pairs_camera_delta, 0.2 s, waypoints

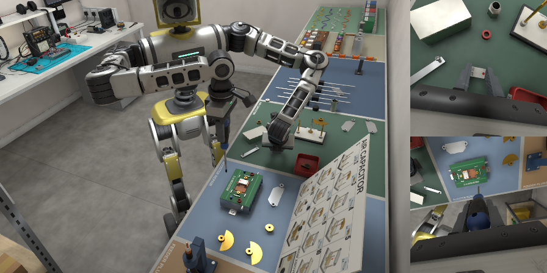R 53 -8 829, 8 79 60, -40 58 -71, 33. L 283 46 1142, 20 32 93, 97 9 -24, 29. Base. Camera 772, -7 -79 -60

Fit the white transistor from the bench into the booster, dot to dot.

R: position x=+0 y=+0 z=+0 grip=-10 | L: position x=-3 y=-11 z=-19 rotation rx=-3.2 ry=-2.1 rz=-4.4 grip=-29 | base forward=+0 left=+0 turn_left=+0.0
